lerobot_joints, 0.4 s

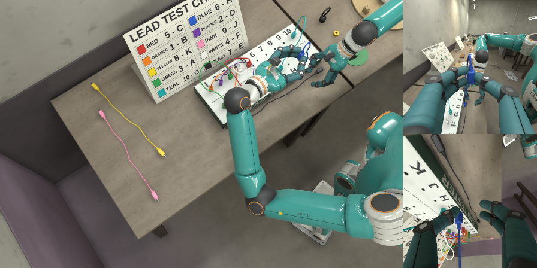R joints 81 72 -71 129 75 -57 -71, 421 -117 118, 23 38 -90, -86 52 0, 36, tips 0 -27 145, 12 26 146, -12 26 147. L joints 64 36 -11 95 118 -76 46, 469 10 372, -18 -97 -15, -98 18 0, 8, tips 0 15 145, 12 -11 146, -12 -9 146. Torso joints 456. Base. Camera 320 608 1351, 21 -24 -95, -77 -64 0
{"right_j1.pos": 80.7, "right_j2.pos": 72.0, "right_j3.pos": -71.3, "right_j4.pos": 128.6, "right_j5.pos": 74.5, "right_j6.pos": -56.5, "right_j7.pos": -70.5, "right_grip.pos": 28, "right_thumb_x.pos": 0.0, "right_thumb_y.pos": -27.0, "right_thumb_z.pos": 145.4, "right_index_x.pos": 11.5, "right_index_y.pos": 26.0, "right_index_z.pos": 146.5, "right_middle_x.pos": -11.5, "right_middle_y.pos": 26.0, "right_middle_z.pos": 146.7, "left_j1.pos": 63.7, "left_j2.pos": 35.6, "left_j3.pos": -11.3, "left_j4.pos": 94.9, "left_j5.pos": 117.7, "left_j6.pos": -75.5, "left_j7.pos": 45.8, "left_grip.pos": 7, "left_thumb_x.pos": 0.0, "left_thumb_y.pos": 15.4, "left_thumb_z.pos": 145.0, "left_index_x.pos": 11.5, "left_index_y.pos": -10.7, "left_index_z.pos": 146.1, "left_middle_x.pos": -11.5, "left_middle_y.pos": -9.3, "left_middle_z.pos": 146.5, "t1.pos": 455.7, "forward.pos": 0.0, "left.pos": 0.0, "turn_left.pos": 0.0}

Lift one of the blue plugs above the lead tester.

{"right_j1.pos": 80.7, "right_j2.pos": 72.0, "right_j3.pos": -71.3, "right_j4.pos": 128.6, "right_j5.pos": 74.5, "right_j6.pos": -56.5, "right_j7.pos": -70.5, "right_grip.pos": 29, "right_thumb_x.pos": 0.0, "right_thumb_y.pos": -26.7, "right_thumb_z.pos": 145.4, "right_index_x.pos": 11.5, "right_index_y.pos": 26.1, "right_index_z.pos": 146.4, "right_middle_x.pos": -11.5, "right_middle_y.pos": 26.1, "right_middle_z.pos": 146.6, "left_j1.pos": 63.9, "left_j2.pos": 35.1, "left_j3.pos": -11.6, "left_j4.pos": 94.6, "left_j5.pos": 117.3, "left_j6.pos": -75.0, "left_j7.pos": 45.6, "left_grip.pos": 0, "left_thumb_x.pos": 0.0, "left_thumb_y.pos": -0.2, "left_thumb_z.pos": 138.6, "left_index_x.pos": 11.5, "left_index_y.pos": 0.4, "left_index_z.pos": 141.5, "left_middle_x.pos": -11.5, "left_middle_y.pos": 1.9, "left_middle_z.pos": 141.9, "t1.pos": 455.7, "forward.pos": 0.0, "left.pos": -0.1, "turn_left.pos": 0.0}
